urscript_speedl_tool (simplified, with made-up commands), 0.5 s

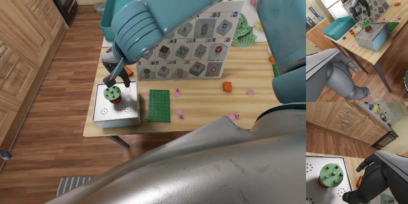R -114 324 257, 0 100 0, -74 0 67, 40, tips 15 10 125, 15 87 125, 6 44 74. L -378 328 -13, 18 98 -7, -29 -1 -96, 28, tips 15 -17 124, 15 -77 126, 7 -43 74. Base. Camera 490, 0 89 46, 100 0 0

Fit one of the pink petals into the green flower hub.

right: speedl(in_tool([-0.118, -0.085, 0.057, 0.00, -0.01, -0.28]), a=5)
right: rq_move(220)
right: set_thumb([0.000, 0.019, -0.001])
right: set_index([0.000, -0.028, -0.001])
right: set_middle([0.000, 0.000, 0.000])
left: speedl(in_tool([0.000, 0.000, 0.000, 0.00, 0.00, 0.00]), a=5)
left: rq_move(181)
left: set_thumb([0.000, 0.000, 0.000])
left: set_index([0.000, 0.000, 0.000])
left: set_middle([0.000, 0.000, 0.000])
set_base([0.000, 0.000, 0.000])
